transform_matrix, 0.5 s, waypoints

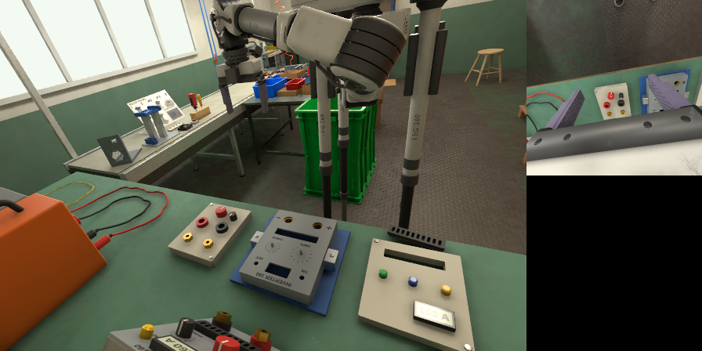R 461 -256 282, 0 -1 -100, -9 100 -1, 103. Camera 1027 160 468, -70 -51 -50, -49 85 -17
matrix: -0.996 -0.087 0.001 0.461 -0.087 0.996 -0.006 -0.256 -0.001 -0.006 -1.000 0.282; gripper: 0.103

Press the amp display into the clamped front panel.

matrix: -0.910 -0.414 -0.005 0.519 -0.414 0.910 0.003 -0.150 0.003 0.005 -1.000 0.250; gripper: 0.046
